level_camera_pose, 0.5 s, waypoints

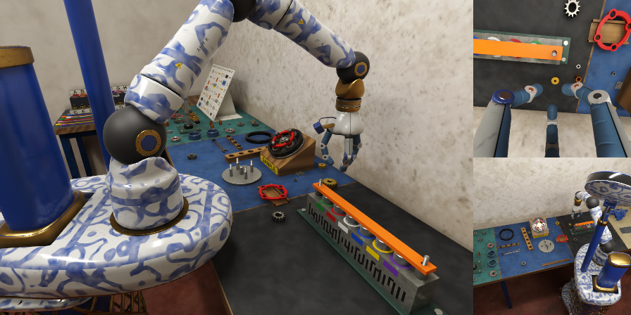R 275 342 700, 0 100 -1, 9 1 100, 36, tips 0 -26 147, 23 13 147, -22 13 146. Base. Camera 509, -2 41 91, 100 4 0
R569585425500600499509501600036t500500500i500500500m500500500 B500500500

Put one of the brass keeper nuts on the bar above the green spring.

B513614500
